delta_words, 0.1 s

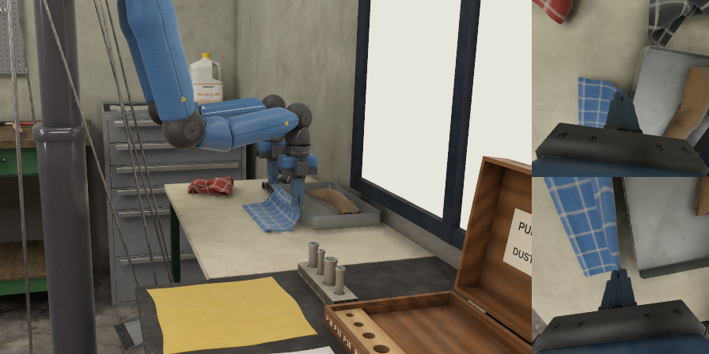R 89 410 1496, 2 100 0, 97 -2 25, 2. L 27 410 1731, 1 100 0, 97 -1 25, 2. Base. Camera 1289, 0 23 97, 100 -1 0

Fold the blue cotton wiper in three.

R left 17 up 15 near 6 tipright 1 close 2 L left 17 up 15 near 6 tipright 1 close 2
